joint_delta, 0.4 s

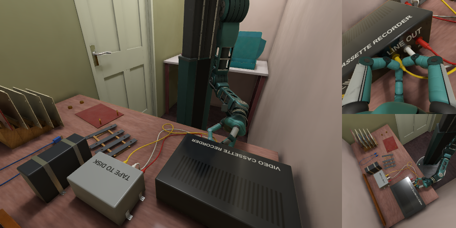R joints 25 -10 99 78 32 69, 380 -316 43, 17 -87 -47, -67 25 -70, 11, tips 0 -7 131, 15 8 137, -14 8 137. Torso joints 651. Base. Camera 640 -678 438, -72 46 -52, 53 85 1

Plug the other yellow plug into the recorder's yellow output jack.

R480494514539532463497t500497505i496498499m504498499 B500500500
